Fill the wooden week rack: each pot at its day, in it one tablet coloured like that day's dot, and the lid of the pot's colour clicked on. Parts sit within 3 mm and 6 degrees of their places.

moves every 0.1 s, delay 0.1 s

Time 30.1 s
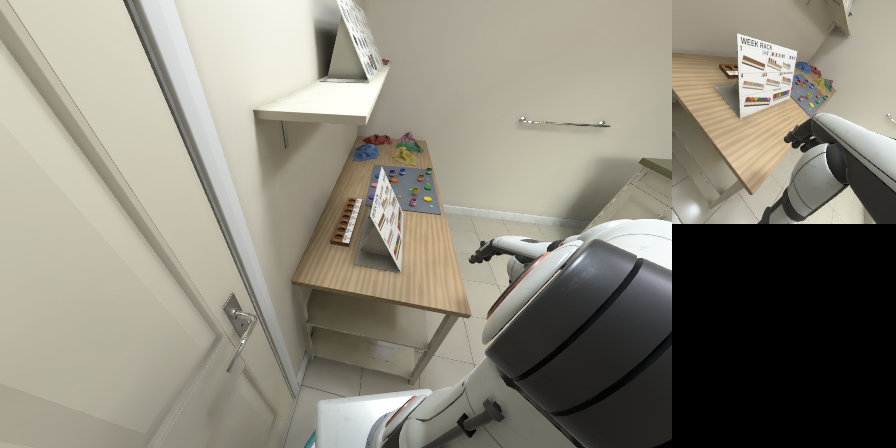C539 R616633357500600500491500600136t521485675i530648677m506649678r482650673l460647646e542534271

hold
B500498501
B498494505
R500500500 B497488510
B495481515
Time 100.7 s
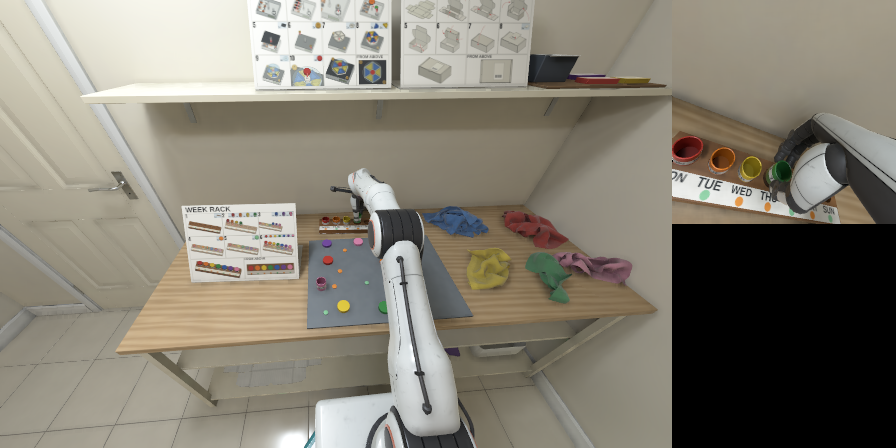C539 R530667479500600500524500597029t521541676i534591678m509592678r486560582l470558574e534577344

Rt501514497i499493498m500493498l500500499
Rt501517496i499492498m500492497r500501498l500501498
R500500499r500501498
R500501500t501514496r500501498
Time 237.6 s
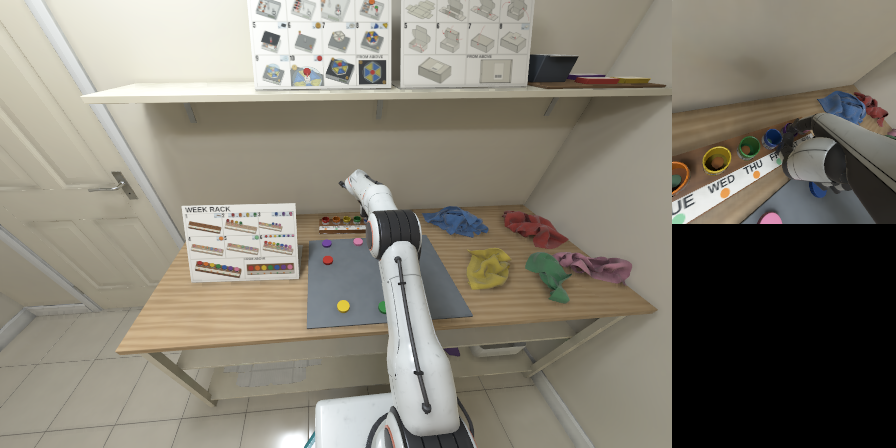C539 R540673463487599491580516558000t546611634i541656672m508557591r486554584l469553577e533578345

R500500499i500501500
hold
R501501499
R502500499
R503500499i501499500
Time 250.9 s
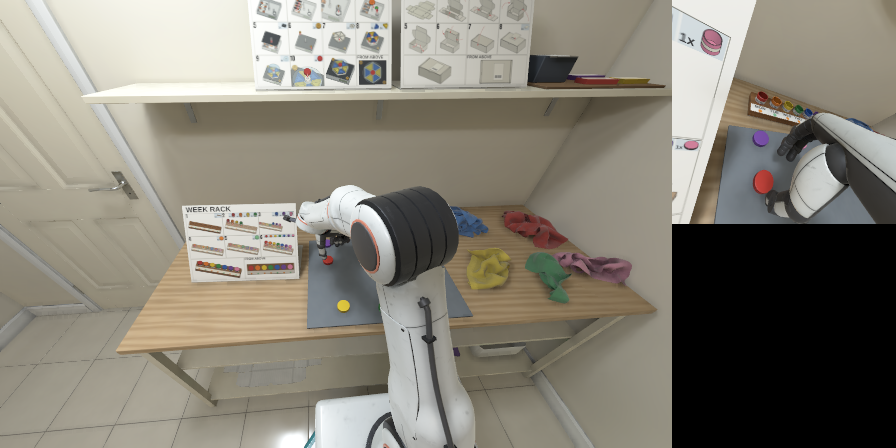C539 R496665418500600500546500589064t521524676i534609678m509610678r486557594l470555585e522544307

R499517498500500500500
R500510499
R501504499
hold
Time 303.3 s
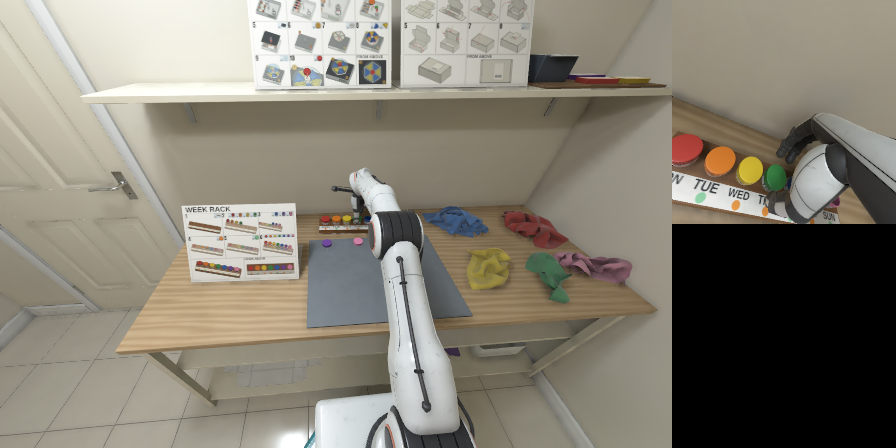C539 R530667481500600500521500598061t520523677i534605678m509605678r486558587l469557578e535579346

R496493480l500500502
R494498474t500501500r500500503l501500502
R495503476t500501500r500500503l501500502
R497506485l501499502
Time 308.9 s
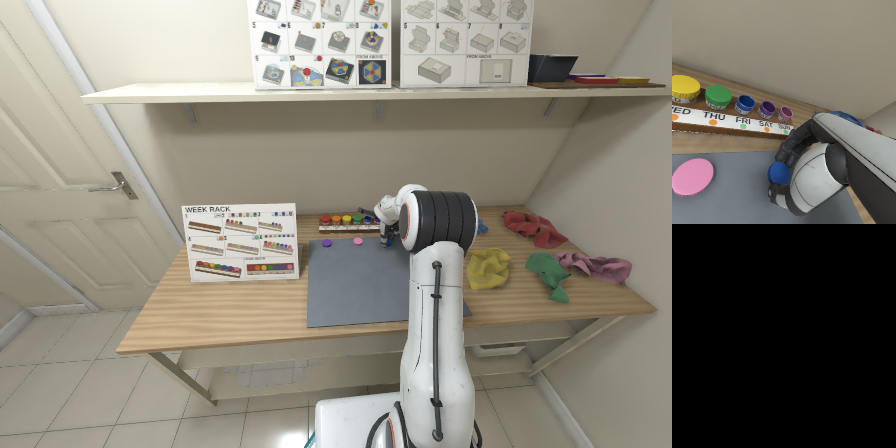C539 R562677446500600500553500585037t521536677i533594678m509594678r486558585l470557577e543556327

R495475507500497500500r499501496l500501497
R490478517500495500500
R485482526500493500500
R480484533500491500500r500502498l500501498
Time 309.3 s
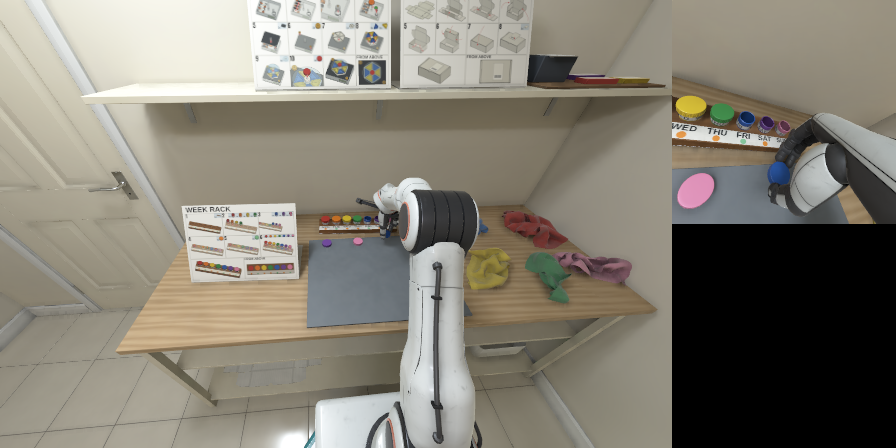C539 R559667452500600500547500588037t521536677i533594678m509594678r486559581l469559574e543555327

R478483536501489500500
R478482538501489501500
R479482537501490501500
R482485531501492500500
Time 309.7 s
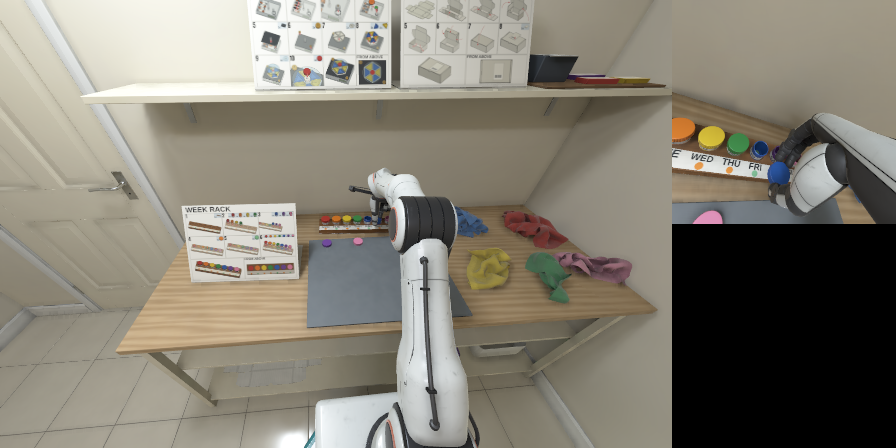C539 R550660468500600499534501594037t521536677i533594678m509594678r486560580l469560572e541563334

R485488525501494500500
R489494519501496501500
R493501513501497501500
R496511507
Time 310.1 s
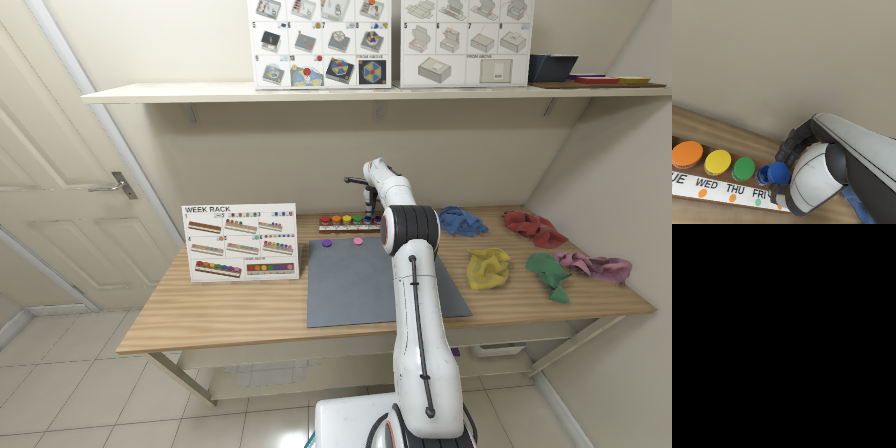C539 R544657478500600499525501597037t521536677i533594678m509594678r486560580l469560572e540573342

R498517503502499500500
R500515501
R501508500
R501503499
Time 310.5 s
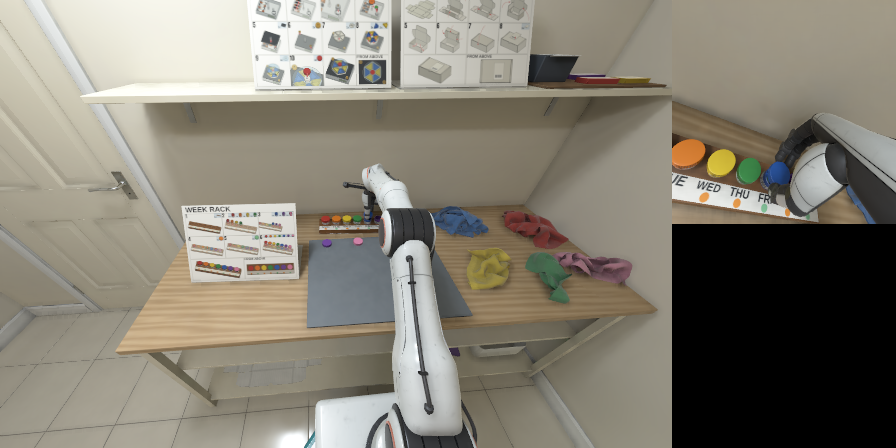C539 R543663480500600500524500597037t521536677i533594678m509594678r486560580l469560572e539576344

hold
R500499499
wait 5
R501500500
R501502500
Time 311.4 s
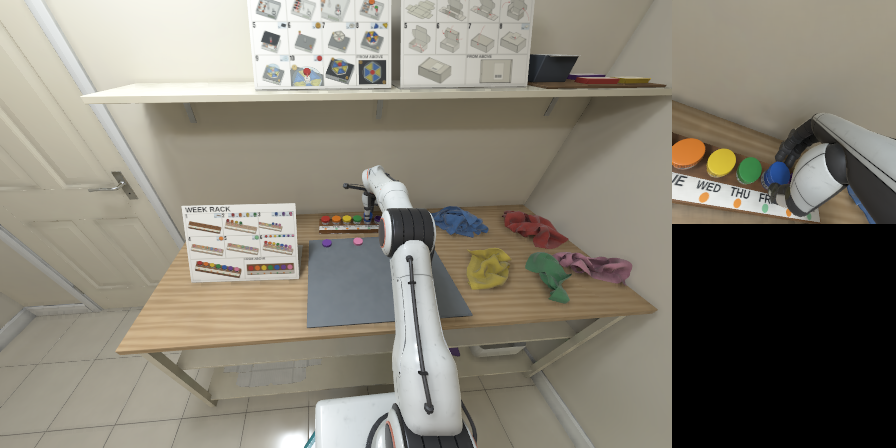C539 R543664480500600500524500597037t521536677i533594678m509594678r486560580l469560572e539577344

R500504500
R500505499
R500505499
R500505499
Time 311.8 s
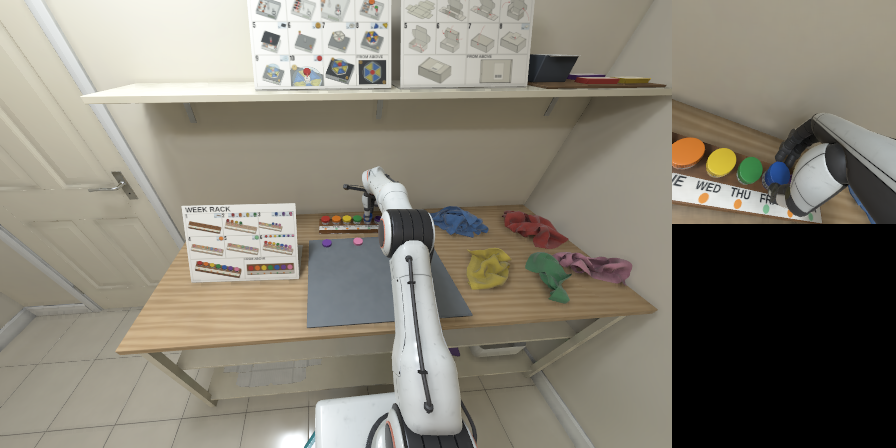C539 R543666480500600500524500597037t521536677i533594678m509594678r486560580l469560572e539577345

R500504499
R500504499
R501504499
R501503499
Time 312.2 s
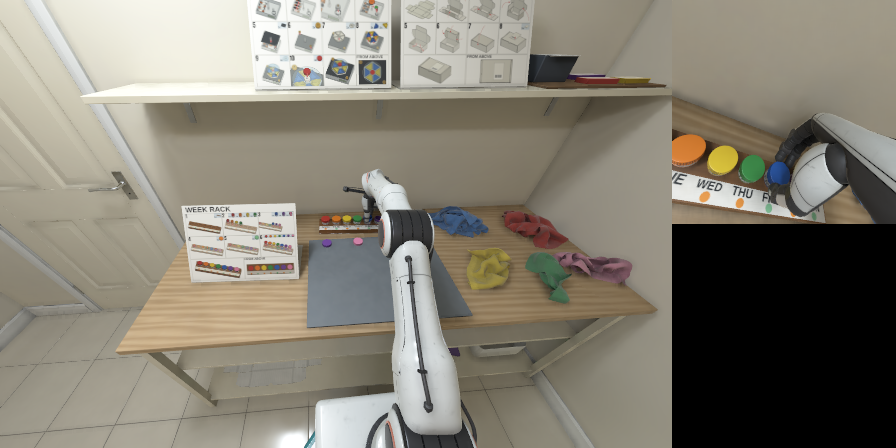C539 R543668480500600500524500597037t521536677i533594678m509594678r486560580l469560572e539578345

hold
R500499499
hold
hold
R500499499500499500500t500504500i500498500m500498500
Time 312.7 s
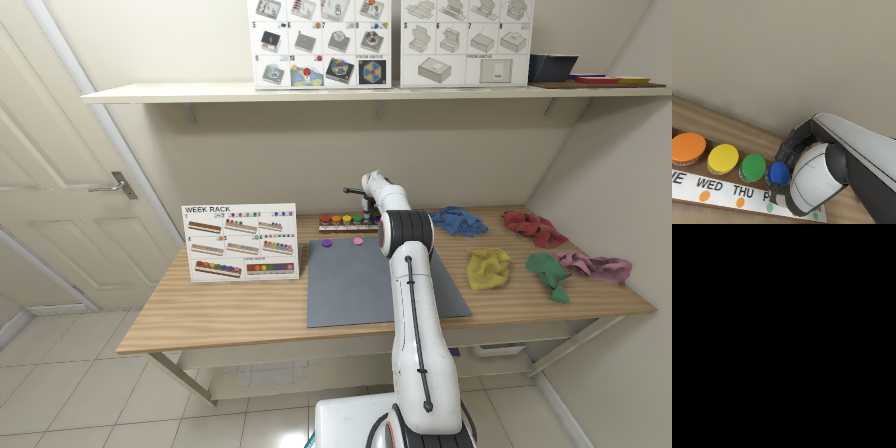C539 R543669480500600500524500597037t521536677i533594678m509594678r486560580l469560572e540578345

Rt501500500i500499500m500499500
R500499499500499500500t500499500i500501500m500501500
R500500499500498500500t500498500i500502500m500502500
Rt500498500i500503500m500503500
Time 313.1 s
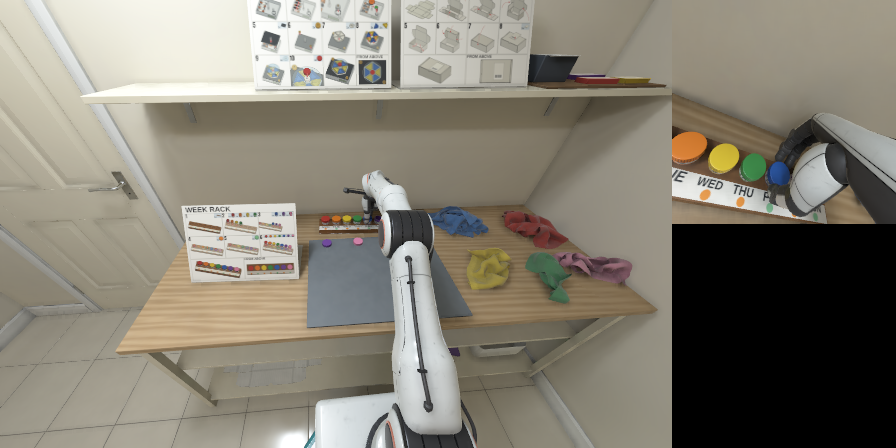C539 R543669480500600500522500597039t522535677i533595678m509595678r486560580l469560572e540579345

R501498499500499500500t500497500i500503500m500503500
R500495499t500493500i500509500m500508500r500500504l501498504
R500491499i500509500m500508500r500498505l500498504
R500488499r500496506l501497508
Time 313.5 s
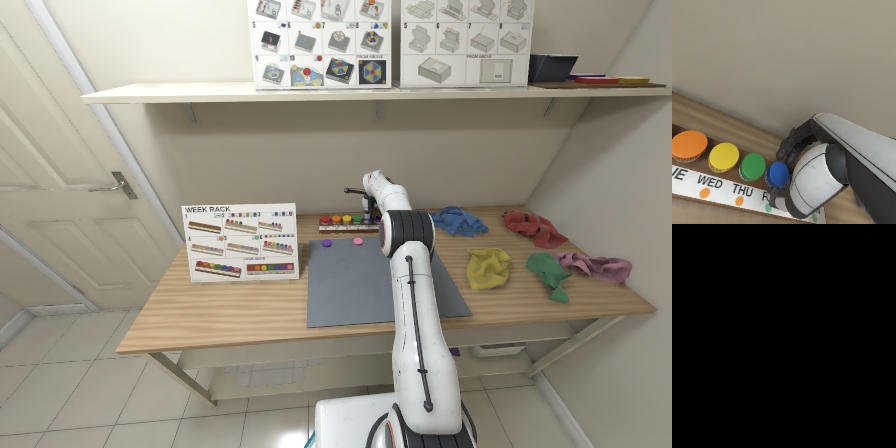C539 R543668480500600500521500598051t521529677i533602678m509602678r486560582l469558574e540578345

R500486498r500498508l500499505
R498489490l500500504
R496493481r500501505l500500502
R495498477r500500503l501500502
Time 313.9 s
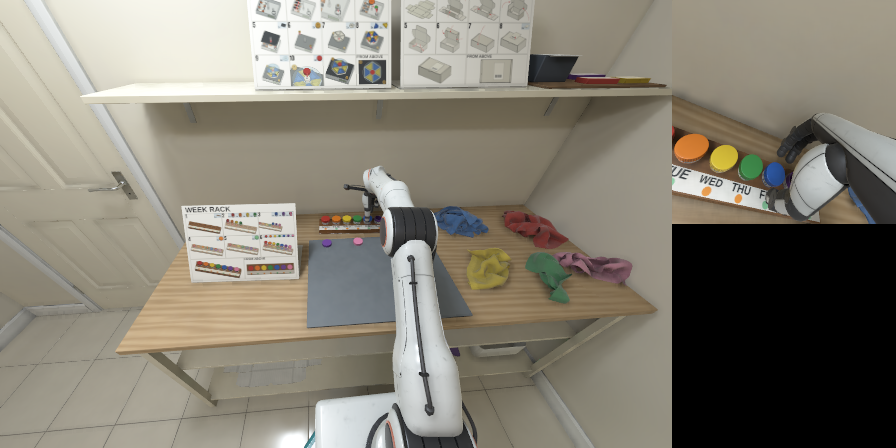C539 R542664477500600500521500598058t521527677i533606678m509606678r486557591l469557581e540575343

R496502479r500500503l501500502
R498506487l501500502
R500507495l500499502
R501509499l500499501
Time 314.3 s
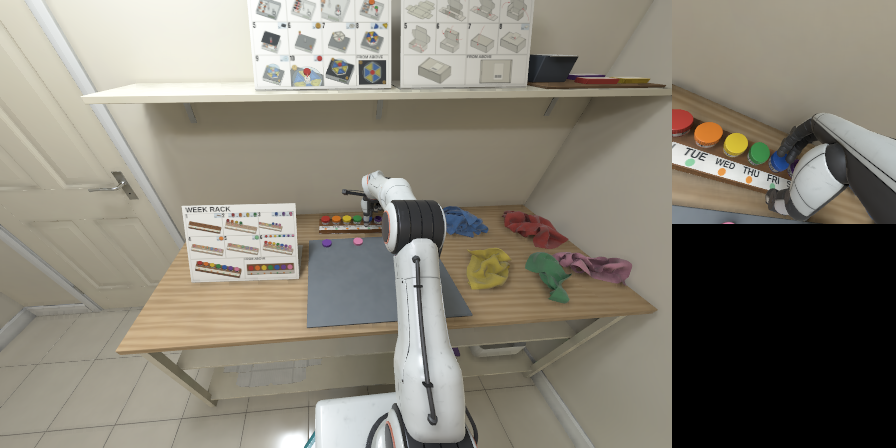C539 R541665471500600501521499598058t521527677i533606678m509606678r486557594l470556584e539567338

R501511499
R500515498m500501500
R500520498
R500520497m500503501
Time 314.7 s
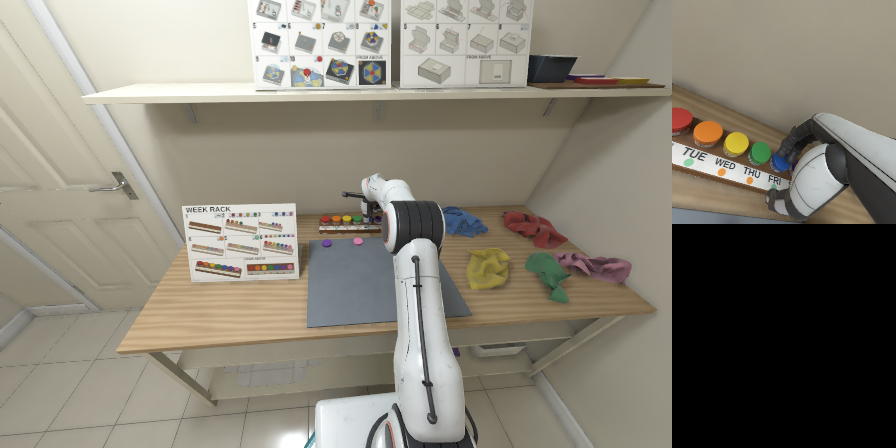C539 R541667472501600503521497598055t521527677i533604677m509603676r486557594l469556584e539568339

Ri501504501m500505502
Ri501505502m500506503
Ri501506502m500507503
hold
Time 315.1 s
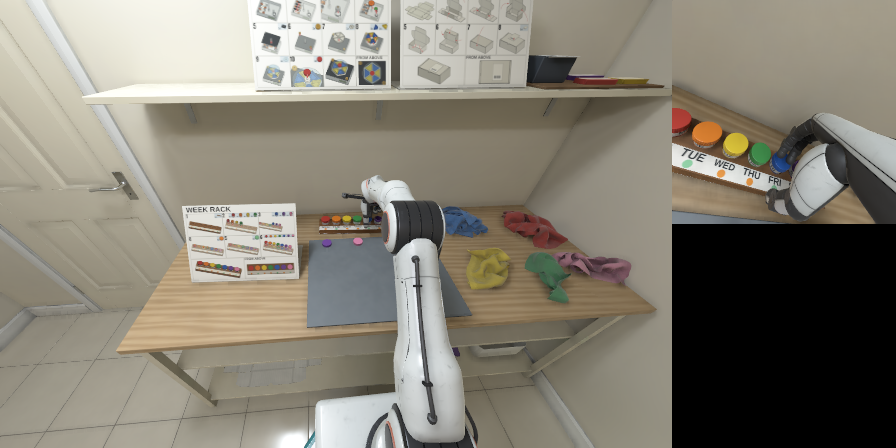C539 R541667473501600505521495598055t521527677i533603677m509603676r486557594l469556584e539568339

Ri501507502m500508503
Rm501509503
R501516497t500499499i502510501m501511503
R500503498t500497500i502512501m501513503
R499488500495499501500t500497500i502513501m500514503
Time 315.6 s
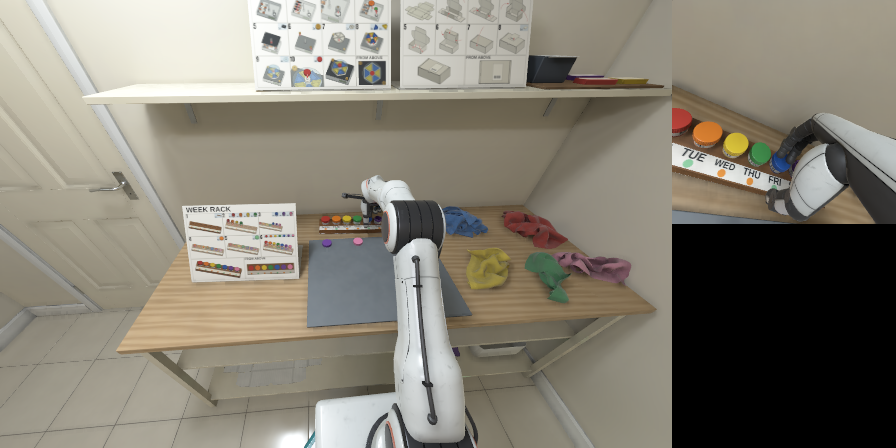C539 R541667472501600504521496598056t521527677i533603678m509604677r486557594l469556584e539568339

R497479500i501509500
R494476496498498500500i499498500m500499500
R485484489499497500500i499494499m500493498
R476495484500496500500i499493500m500493498
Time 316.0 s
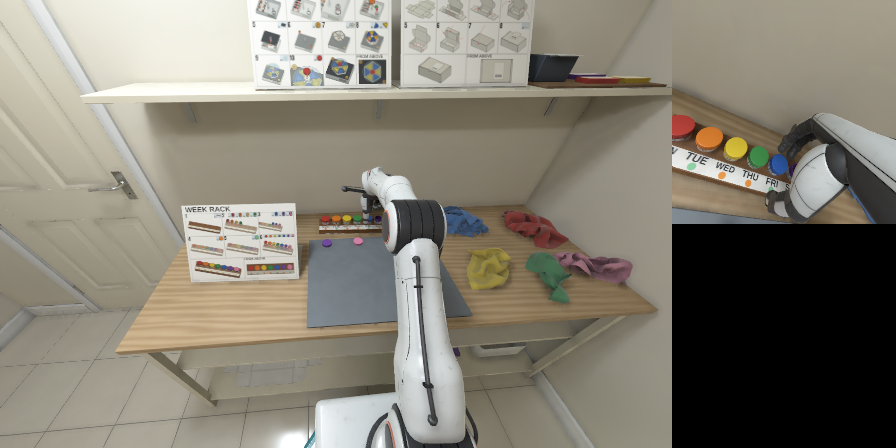C539 R539660471500600500519500598071t521524677i535616679m509617680r486557594l469556584e539566337

R466503479500495500500m500496499
R459504475500493500500
R456504473499492500500m500499500
R455505472499492500500
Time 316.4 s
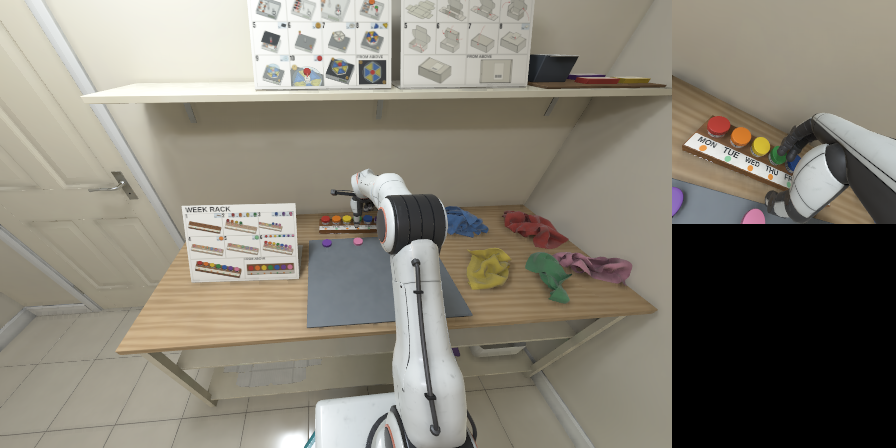C539 R526660463500600501512499599065t521524677i534609679m509610678r486557594l469556584e534560331

R456505473499492501500
R456505473499492501500
R461504476500493501500
R466505478500495501500
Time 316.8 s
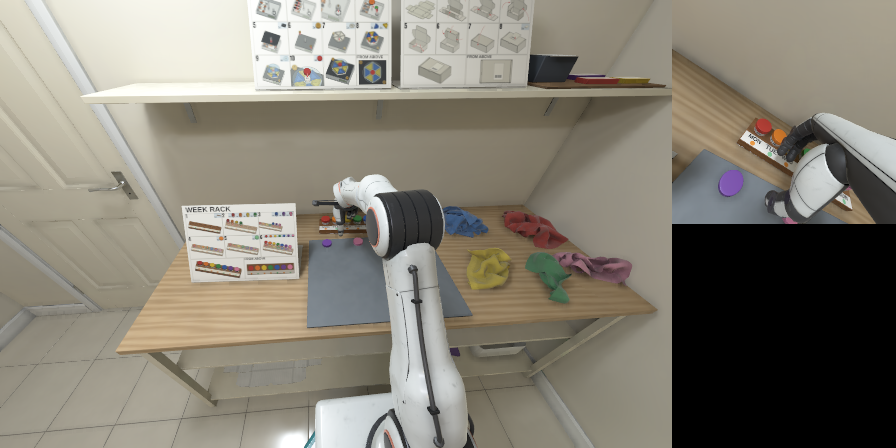C539 R506662451501600500500500600064t521524677i534609679m509609678r486557594l469556584e529555325

R475506484499496501500
R481509488
R489514493
R495519496500499500500
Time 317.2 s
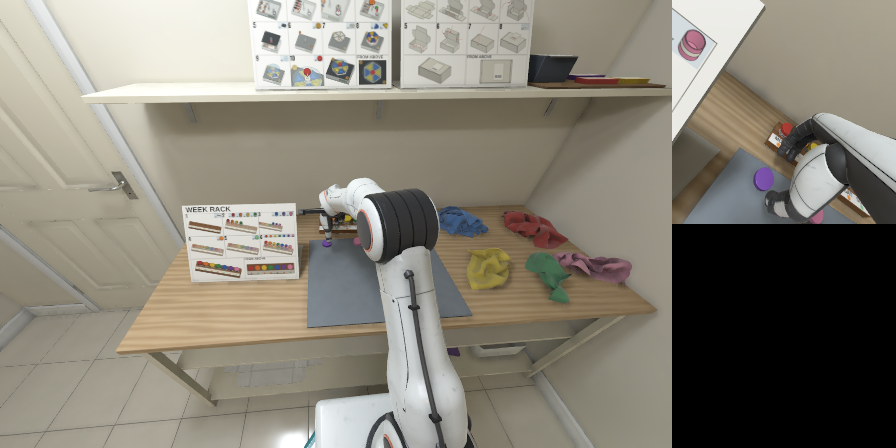C539 R494665444500600500494500600064t521524677i534609679m509609678r486557594l469556584e525553322

R499516498
R500509499
R501503499
hold
